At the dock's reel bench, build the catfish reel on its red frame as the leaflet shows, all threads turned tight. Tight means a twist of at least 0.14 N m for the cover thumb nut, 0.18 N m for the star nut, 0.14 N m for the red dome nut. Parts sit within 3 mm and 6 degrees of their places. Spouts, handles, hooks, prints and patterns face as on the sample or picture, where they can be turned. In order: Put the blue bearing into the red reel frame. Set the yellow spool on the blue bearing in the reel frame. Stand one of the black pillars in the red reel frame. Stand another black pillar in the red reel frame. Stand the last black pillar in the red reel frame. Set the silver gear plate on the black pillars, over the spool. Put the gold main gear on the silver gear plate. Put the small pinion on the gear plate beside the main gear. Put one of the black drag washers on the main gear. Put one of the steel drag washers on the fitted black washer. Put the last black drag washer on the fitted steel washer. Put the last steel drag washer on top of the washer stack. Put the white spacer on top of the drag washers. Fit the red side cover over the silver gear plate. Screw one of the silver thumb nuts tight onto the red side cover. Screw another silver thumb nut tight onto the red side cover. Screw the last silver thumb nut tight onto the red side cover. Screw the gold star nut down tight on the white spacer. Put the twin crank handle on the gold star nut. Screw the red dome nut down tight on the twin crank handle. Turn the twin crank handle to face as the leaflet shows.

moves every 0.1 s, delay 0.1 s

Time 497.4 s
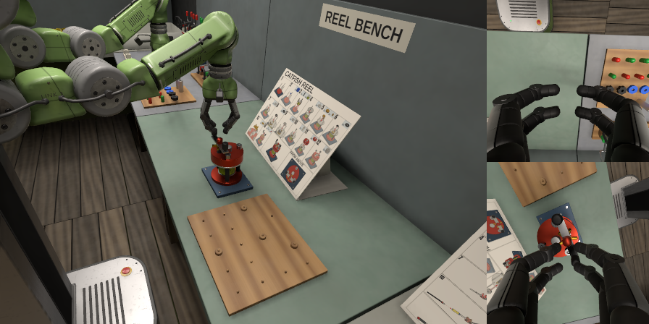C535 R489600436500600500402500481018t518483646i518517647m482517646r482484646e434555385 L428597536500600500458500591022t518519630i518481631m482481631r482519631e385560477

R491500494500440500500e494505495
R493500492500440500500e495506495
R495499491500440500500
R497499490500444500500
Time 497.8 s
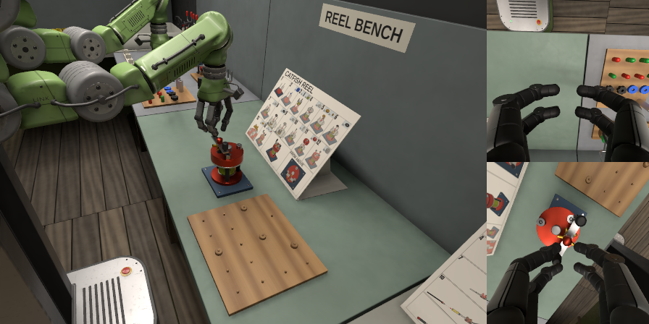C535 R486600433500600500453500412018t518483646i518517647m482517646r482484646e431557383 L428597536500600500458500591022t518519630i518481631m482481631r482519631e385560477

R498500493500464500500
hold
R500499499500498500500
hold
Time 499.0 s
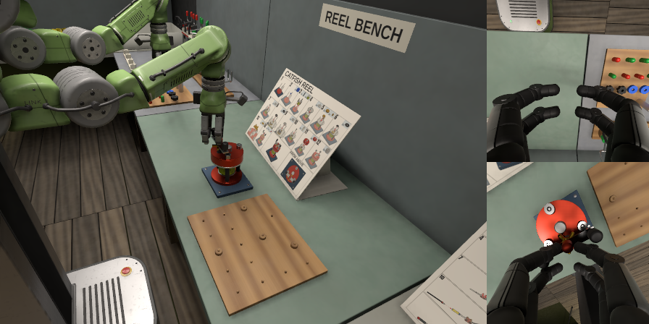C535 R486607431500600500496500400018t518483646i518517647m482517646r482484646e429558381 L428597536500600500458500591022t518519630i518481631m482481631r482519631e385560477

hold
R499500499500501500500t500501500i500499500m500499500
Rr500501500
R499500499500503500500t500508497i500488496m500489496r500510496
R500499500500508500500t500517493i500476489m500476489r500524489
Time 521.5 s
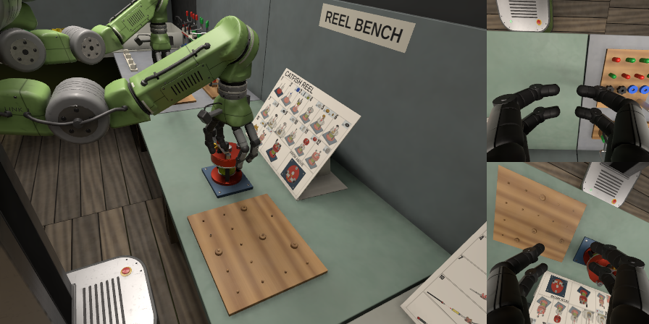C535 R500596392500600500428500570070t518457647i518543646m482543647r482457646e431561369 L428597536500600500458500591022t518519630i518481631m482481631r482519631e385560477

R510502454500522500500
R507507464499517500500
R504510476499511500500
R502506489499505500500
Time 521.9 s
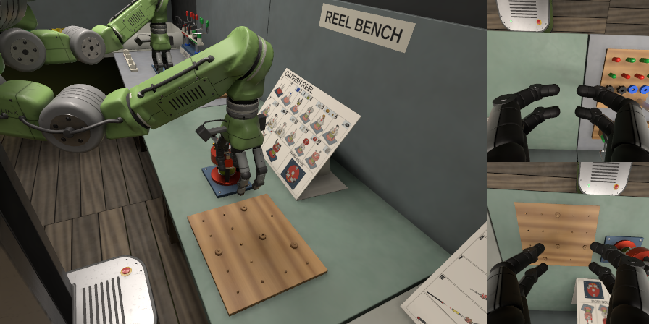C535 R504598373500600501454499589070t518457647i518543646m482543647r482457646e433562364 L428597535500600500458500591022t518519630i518481631m482481631r482519631e385560477

R500502497
hold
hold
hold
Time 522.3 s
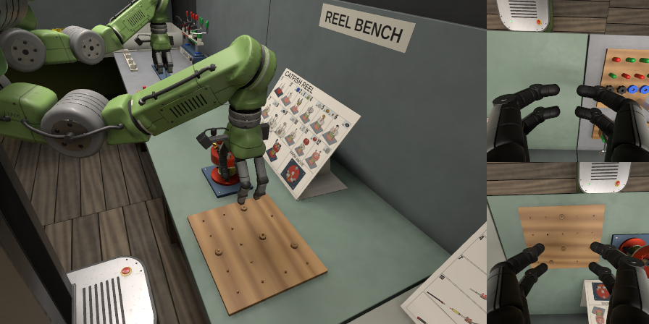C535 R505599371500600500458500591070t518457647i518543646m482543647r482457646e433564364 L428597536500600500458500591022t518519630i518481631m482481631r482519631e385560477

hold
hold
hold
hold
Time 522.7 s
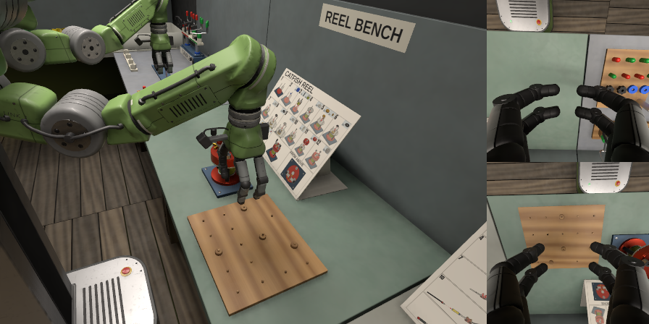C535 R505599371500600500458500591070t518457647i518543646m482543647r482457646e433564364 L428597535500600500458500591022t518519630i518481631m482481631r482519631e385560477

hold
hold
hold
hold
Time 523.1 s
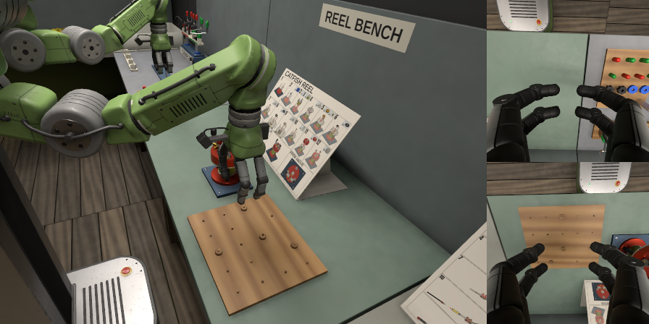C535 R505599371500600500458500591070t518457647i518543646m482543647r482457646e433564364 L428597536500600500458500591022t518519630i518481631m482481631r482519631e385560477

done
